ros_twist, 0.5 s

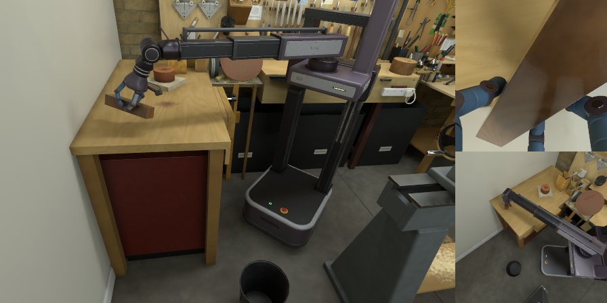R 824 -515 1003, 30 -34 -89, 95 14 26, 37, tips 0 -38 147, 13 16 142, -13 16 142. Camera 1399 348 1473, -70 -44 -57, -58 82 7

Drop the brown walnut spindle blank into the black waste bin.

twist: {linear: {x: -0.026, y: 0.141, z: 0.014}, angular: {x: 0.10, y: -0.26, z: -0.25}}
gripper: {position: 0.022}
thumb: {thumb_x: 0.000, thumb_y: 0.000, thumb_z: 0.000}
index: {index_x: 0.000, index_y: 0.000, index_z: 0.000}
middle: {middle_x: 0.000, middle_y: 0.000, middle_z: 0.000}
